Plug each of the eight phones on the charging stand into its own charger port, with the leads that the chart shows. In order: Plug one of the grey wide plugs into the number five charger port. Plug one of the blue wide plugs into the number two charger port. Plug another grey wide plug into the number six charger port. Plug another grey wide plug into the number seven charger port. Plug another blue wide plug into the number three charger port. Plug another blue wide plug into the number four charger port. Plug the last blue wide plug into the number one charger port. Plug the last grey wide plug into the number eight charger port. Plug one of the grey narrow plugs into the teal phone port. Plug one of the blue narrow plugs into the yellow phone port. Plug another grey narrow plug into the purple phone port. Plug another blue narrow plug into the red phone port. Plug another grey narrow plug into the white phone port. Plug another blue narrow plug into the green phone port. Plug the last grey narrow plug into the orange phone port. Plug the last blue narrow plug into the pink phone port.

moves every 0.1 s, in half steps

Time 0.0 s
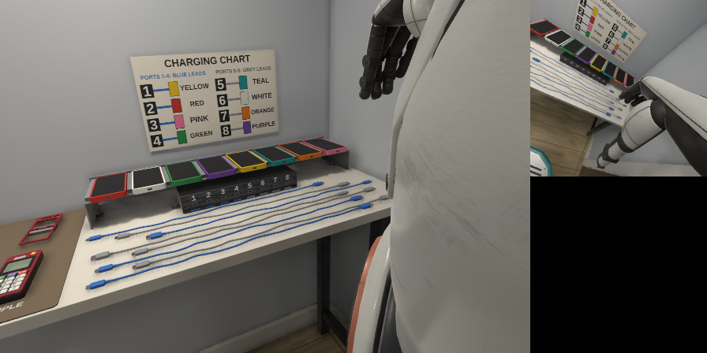C521 R550515370500600499472501596136t521485675i530648677m506649678r482650673l460647646e513446251

hold
B502496502
B509487507
B518475514
B525463520
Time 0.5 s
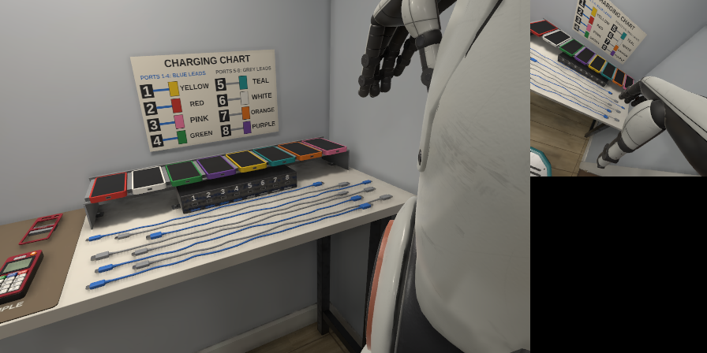C521 R552515377500600500469500595136t521484675i530648677m506649678r482650673l460647646e517446256

B530456525
B533453527
B533454526
B529458524
B523466520
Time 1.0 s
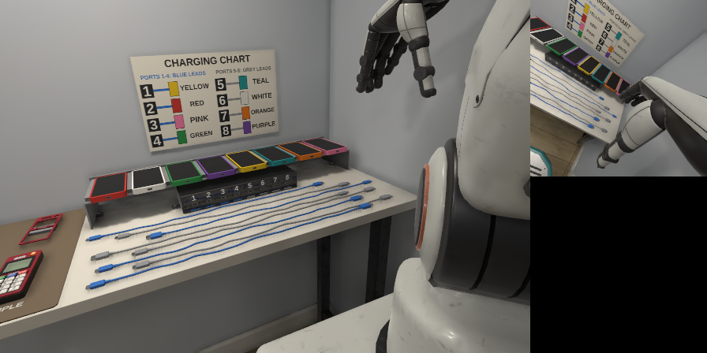C521 R559515403500600499461501592136t521484675i530648677m506649678r482650673l460647646e535446278

B515478513
B507489506
hold
hold
hold
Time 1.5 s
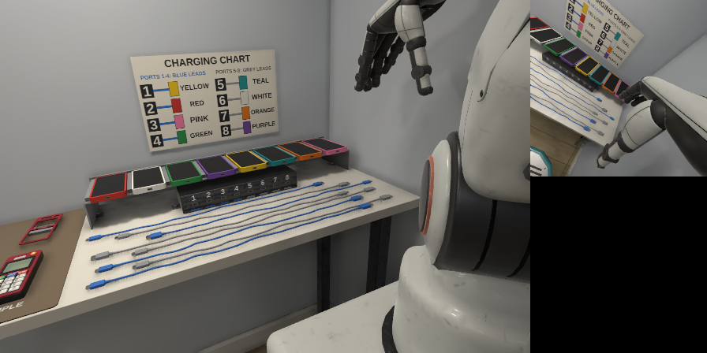C521 R560515406500600499459501591136t521484675i530648677m506649678r482650673l460647646e539446284

hold
hold
R500506500e500506500
R500518500e500520500
R500534500e500534500
R500546500e500542500
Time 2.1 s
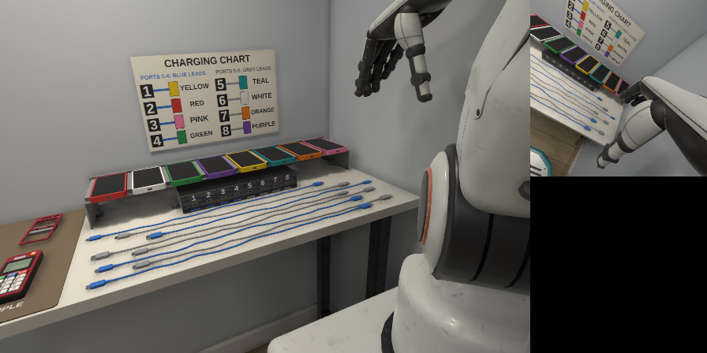C521 R560519407500600499459501591136t521484675i530648677m506649678r482650673l460647646e539449284

R500554500e500544500
R500548500e500542500
R500544500e500542500
R500540500e500542500
R500540500e500542500
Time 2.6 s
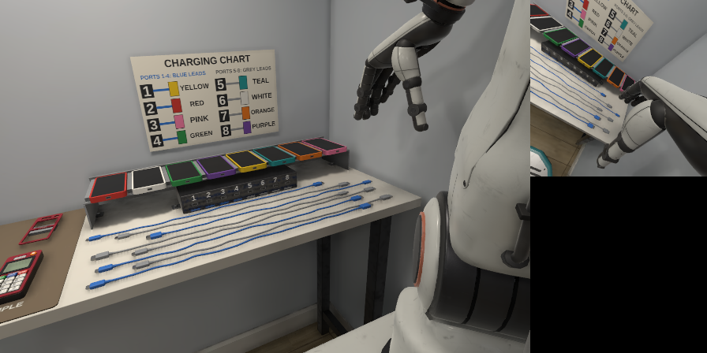C521 R560532407500600499459501591136t521484675i530648677m506649678r482650673l460647646e539461284

R500538500e500540500
R500540500e500540500
R500540500e500540500
R500540500e500542500
R500532500e500542500
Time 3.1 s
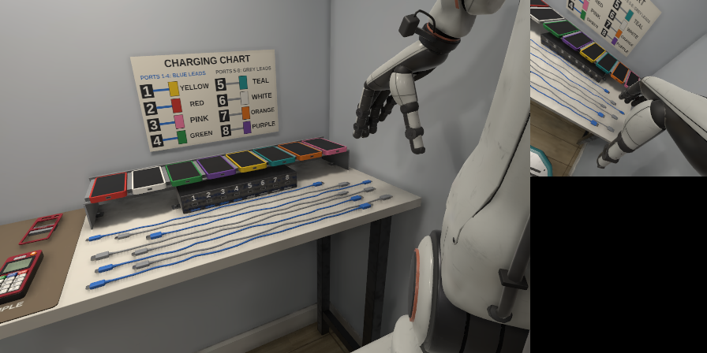C521 R560543407500600499459501591136t521484675i530648677m506649678r482650673l460647646e539472284

R500520498e500536498
hold
hold
hold
hold
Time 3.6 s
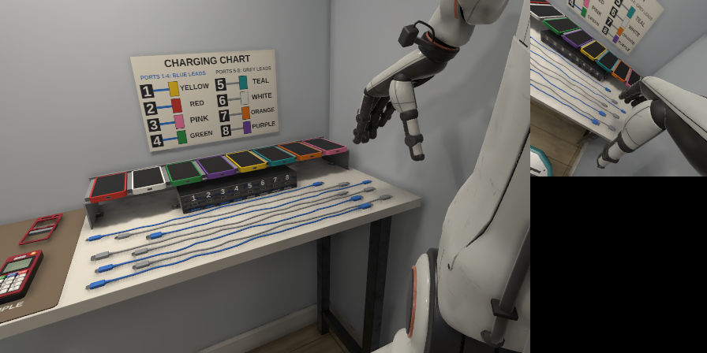C521 R560546407500600499459501591136t521484675i530648677m506649678r482650673l460647646e539477283

hold
hold
Ri498500500m500482499r500493501l500499500
Ri495500500m500444486r500461498l502479508
Ri493500499m502422452r502417467l507436502
Ri494500499m503440433r503421431l510414467
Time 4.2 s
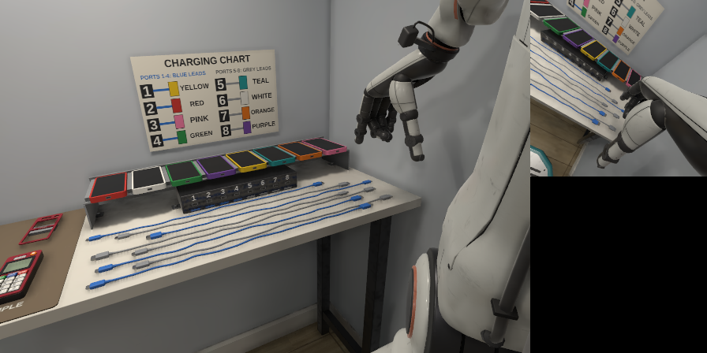C521 R560546406500600499459501591105t521484675i524648676m507574643r484578653l465596653e539477283

Rm503474448r502458429l506438435
Rr501492464l502479443
Rm500499494l501500475
Rr501500497l502500496
Rr501500497l501500497
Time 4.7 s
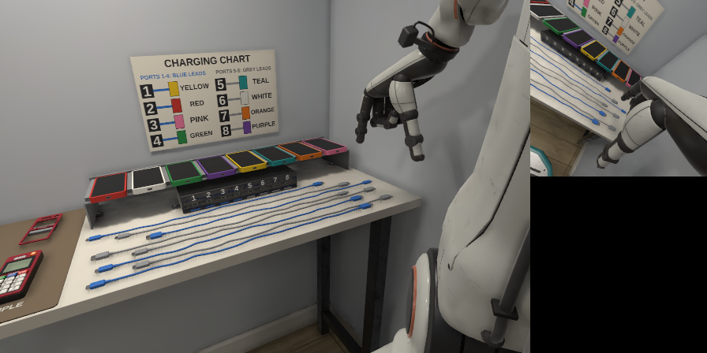C521 R560546406500600499459501591100t521484675i522648676m508562606r486556597l470554588e539477283

R498502500498502502500t500503501i500490502r500501495l500501496
R483508492489510504500t500508501i500485502r500501497
R469516485478518507500t500511501i500483501
R465520482474524508500t500511500i500487500
R469518485474526506500t500512500i500487500
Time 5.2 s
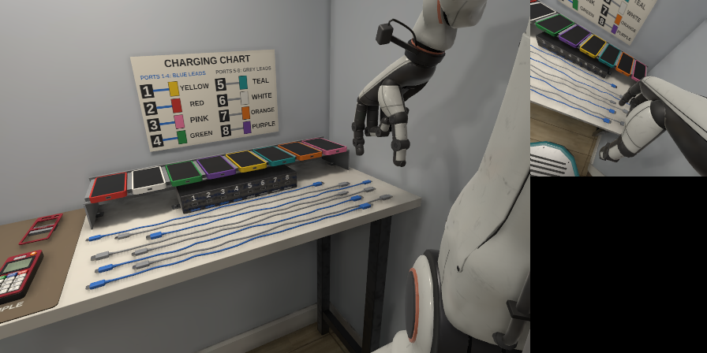C521 R554549403494598484473514595075t522498677i522626678m508562606r486557594l470555585e541476284

R469516485475526503500t500513500i500487500
R471516485475526501500t500513500i500487497
R472514486478530499500t500512500i500488489
R476514488480530498500t500511500i501488481
R477512491482532496500t500510496i502489483
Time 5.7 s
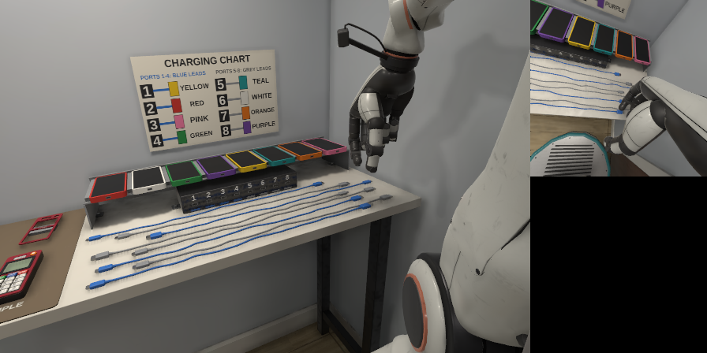C521 R546553398487593466499534594043t522518676i522603662m508562606r486557594l470555585e546476286

R479512493485532495500t500510490i502490491
R481510494487534493500t501510482i502490498
R484508496488534491500i501489500
R485506501492532490500t501508489i500495500
R487506503494534488500t501511495i500494500
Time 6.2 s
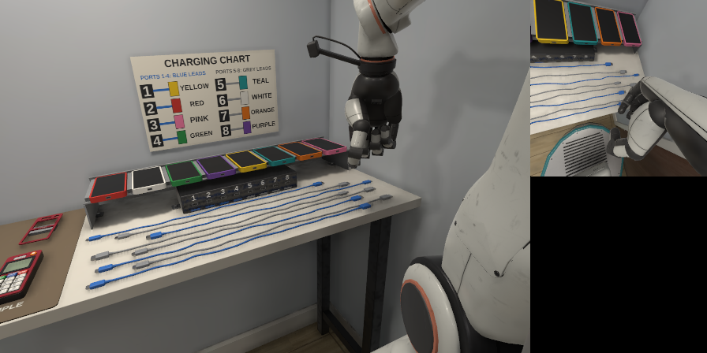C521 R541556397482591462532542585021t523533656i525590657m509561605r486557594l470555585e549475288

R488506506497534487500
R490504508499534487500t501507499
R490502510503534486500t501507500
R492500510505534487500t500499499i500497498
R491498514509532488500t501505497i502490495m500501497r500500497l501500498
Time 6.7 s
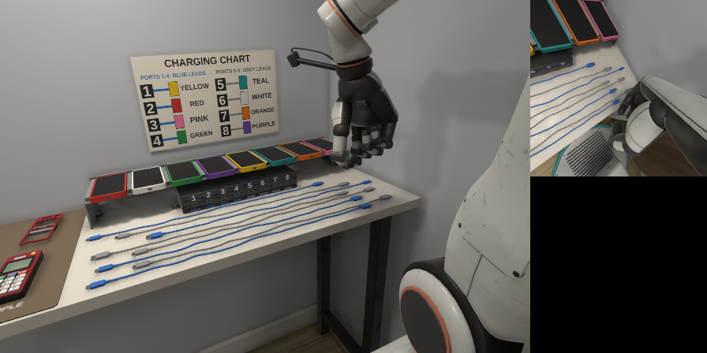C521 R538556400482594470563534570010t524543654i525586656m509561605r486557594l470555585e552475291

R492496517511532488500t500502500i500499500m500501500r499500500l501500500
R492494517513530487500t500504501r500500501l500500501
R492492519515530487500t500504500i500499500m500500501r500501500l500501500
R491488521517530489500t500502500i500501500m500500501r500500501l500500501
R493486521521528490500
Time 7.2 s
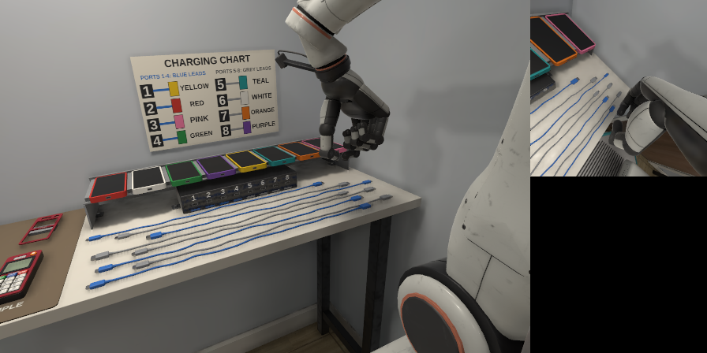C521 R536554406487599490584516552003t524548654i526584656m509562605r486557594l470556585e553474294

R491484523523526491500r500500501l500499500
R491482523522526493500t500500501
R488480524524526493500
R489480522526522495500
R493488513517512498500
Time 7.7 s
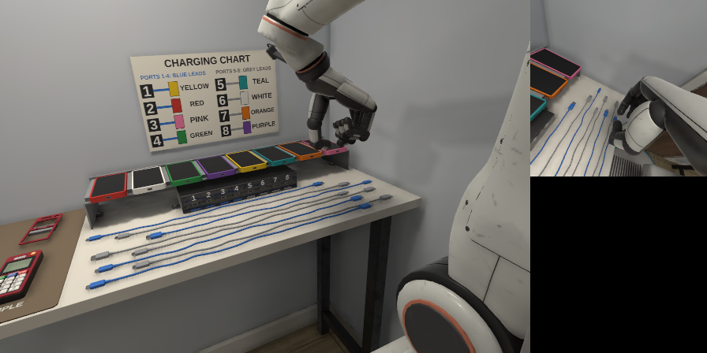C521 R534549414494599514594500534004t525548655i526585656m509562605r486557594l469555584e554474297

R497496503504504499500
hold
hold
R502500498
hold
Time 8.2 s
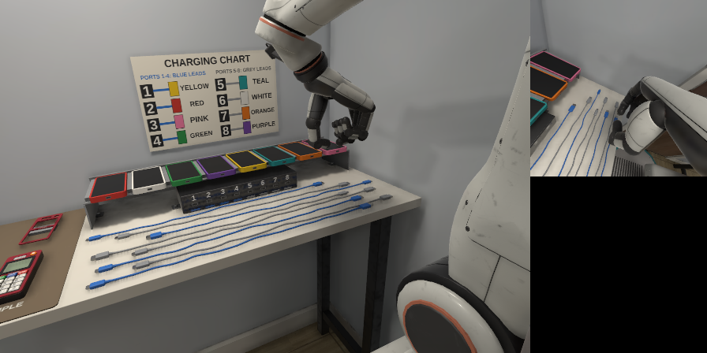C521 R534549414495599515594500533004t525548655i526585656m509562605r486557594l469555584e554474297

hold
R502500498
hold
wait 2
R502502511502514500500t500501500
R503506521504528501500
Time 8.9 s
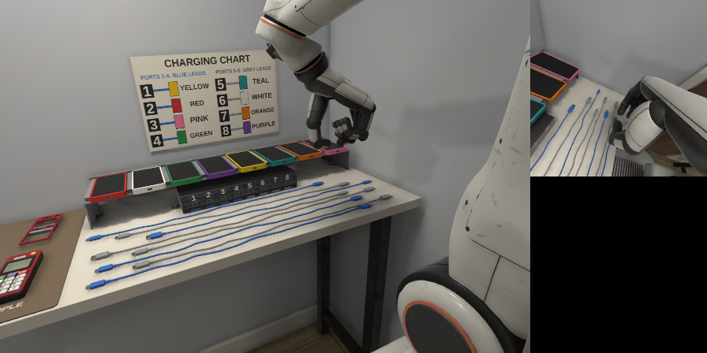C521 R534549414495599515595500532004t525548655i526585656m509562605r486557594l469555584e553474298

R502510527504534501500
R504510528504536501500
R504510530504536501500
R504510530504536501500
R504508530504536499500
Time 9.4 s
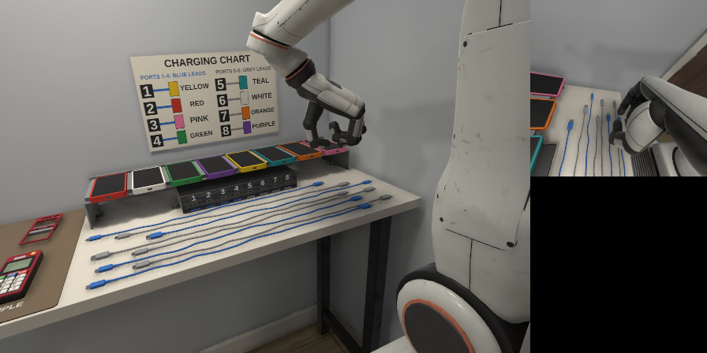C521 R535552423501598520600500496003t525549655i526585656m509562605r486557594l469555584e546473313

R502510529504536499500
R502510529502536500500
R504512528502536498500
R504514528504536499500
R504514528504534499500
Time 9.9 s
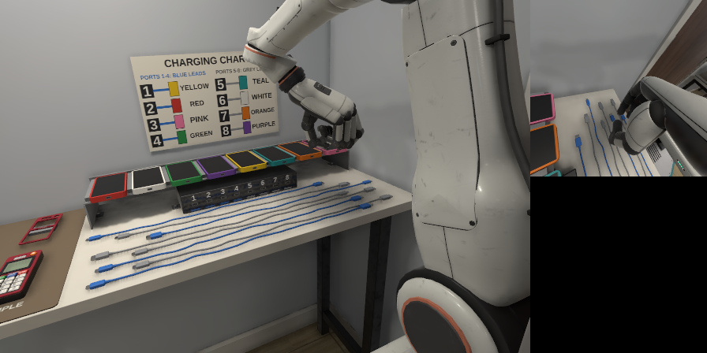C521 R536554430509597522594500465003t525549655i526585656m509562605r486557594l469555584e538477331

R504516528504534499500
R504522530504536499500
R504526528504536499500
R506530528503536497500
R506538526503534497500
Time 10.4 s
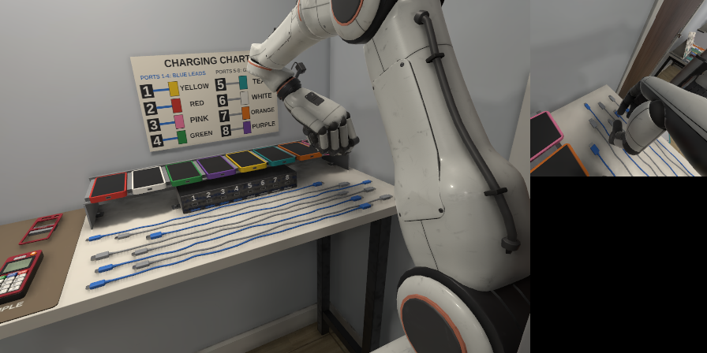C521 R538561438519596520574500433003t525549655i526585656m509562605r486557594l469555584e533485348

R506550526502534498500
R510562521504530499500
R511570515502524498500
R506562508502516498500
R505544503502510500500
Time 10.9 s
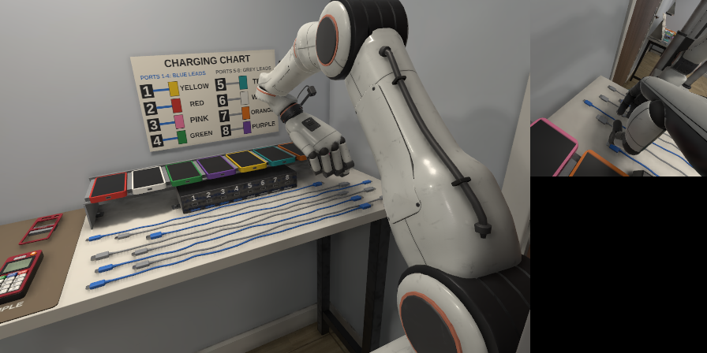C521 R540576443526595516555499416003t525549655i526585656m509562605r486557594l469555584e531495362

R504520499
hold
hold
hold
hold
R498498500
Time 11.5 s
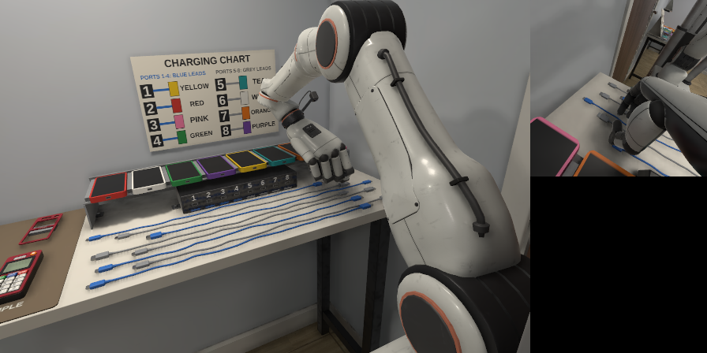C521 R541580443526595516553500415003t525549655i526585656m509562605r486557594l469555584e532495363

hold
hold
hold
R505520505
R510540510500502500500
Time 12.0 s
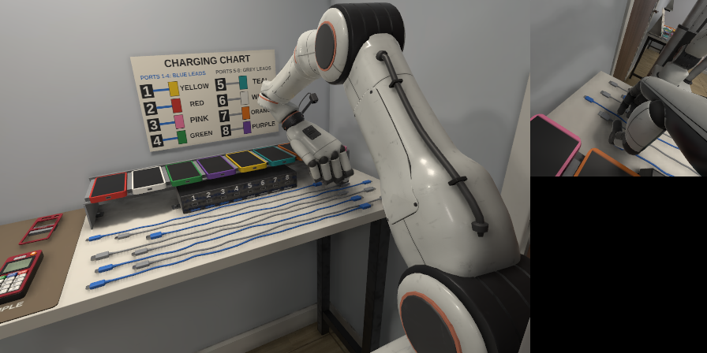C521 R541584444526595516552500415003t525549655i526585656m509562605r486557594l469555584e531496364

R510540508
R509524504
R504510501i500500501
R504508501t500502500i500499502
Rt499504500i499502502
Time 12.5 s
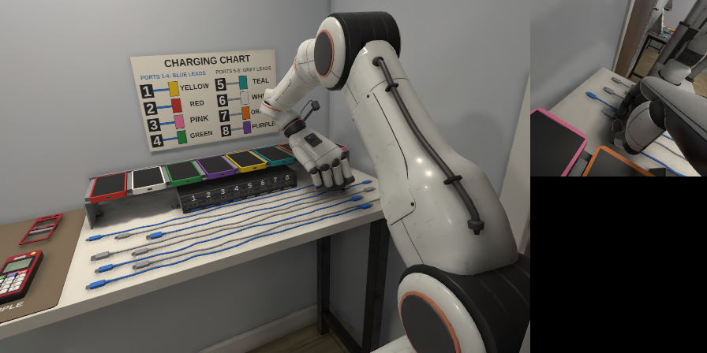C521 R542587445527595516552499414002t525550655i526584655m509562605r486557594l469555584e531498366

Rt500504500
Rt500504500
Rt500503500
Rt500503500
Rt500503500
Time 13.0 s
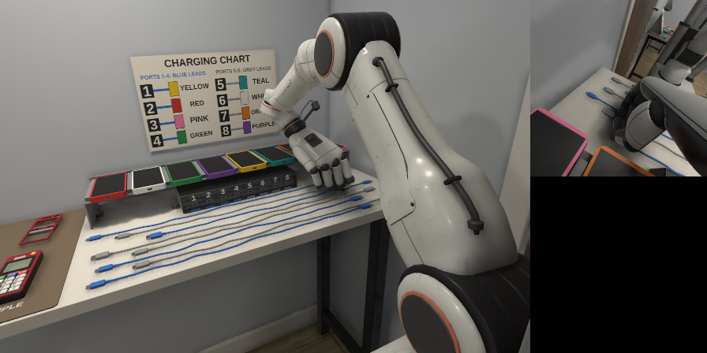C521 R542587445527595516552499414000t525556654i526584655m509562605r486557594l469555584e531498366

Rt500503500
Rt500503500
Rt500503500
Rt500503500
Rt499503500
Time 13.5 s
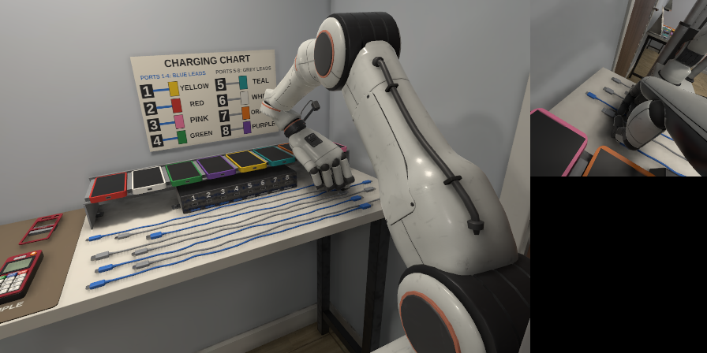C521 R542587445527595515552499414000t525560655i526584655m509562605r486557594l469555584e531498366

Rt499503500
Rt500500499i500501501
Rt501505497i501495499m500500497r500500497l501501498
Rt502512493i502488496m500499495r500500496l501501496
Rt503516490i503484493r500500496l501501496
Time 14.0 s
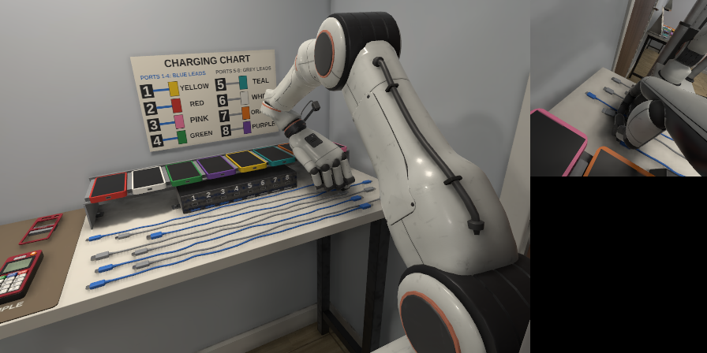C521 R542588445527595515552499414000t525564653i526582654m509562601r486557591l470556581e531498366

Rm500500495r500500496l501501496
Rm500500495r500500496l501501497
R502500500m500500496r500501496l501501497
R504492501m500500496r500501496l500501497
R504484501m500500496r500501496l500501497
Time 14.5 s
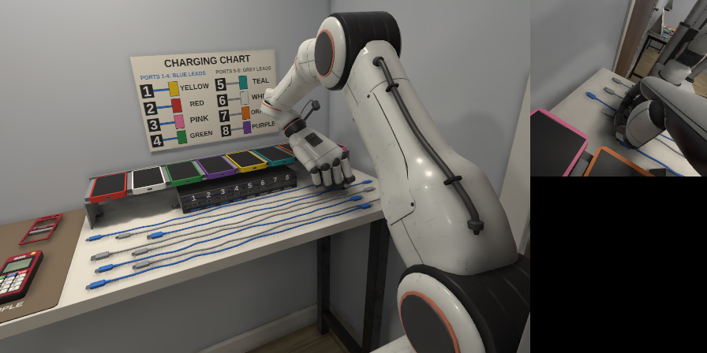C521 R542587446527595516552499415000t525563653i527582655m509562594r486558585l470558576e532498366

R502478500t502516490i502485492m500500496r499501496l500501497
R500472498m500501496r499501496l500501497
R500470498
R500478498m500502498r500502498
hold
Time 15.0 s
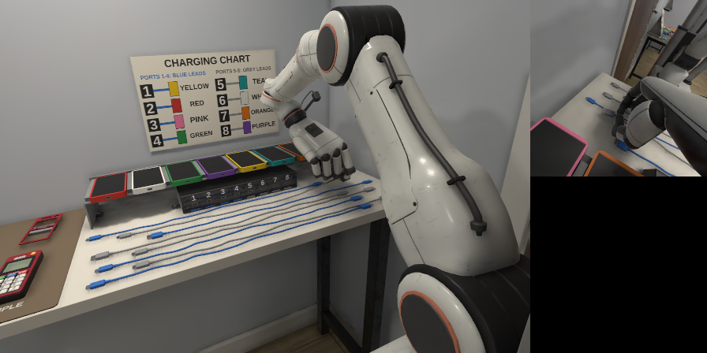C521 R542581446526595516552500415000t525563653i526582655m509563589r486560580l469559573e532496365

hold
R501508504502486500500
R502514511505472503500
R503516513507466504500
R501516513505466503500
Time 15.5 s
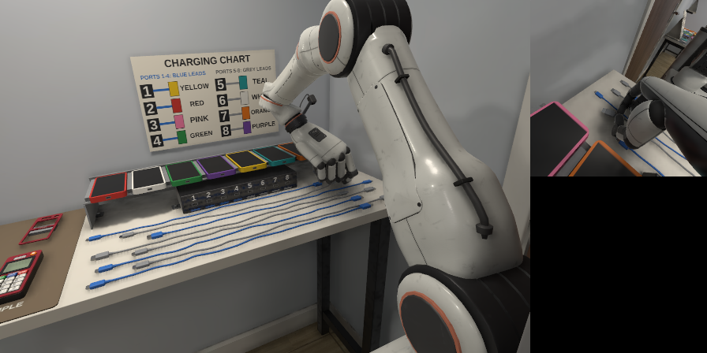C521 R543584449521595524568503426000t525563653i526582655m509564589r486560580l469559572e532493361

R500518508503478503500
R500518502r499501499
R500512498t501509494i501489495m500499504r500500502l501499502
Rt500495499i500497499m500499508r500499505l501499505
Rt499485502i499504502m500497512r500499509l501497510
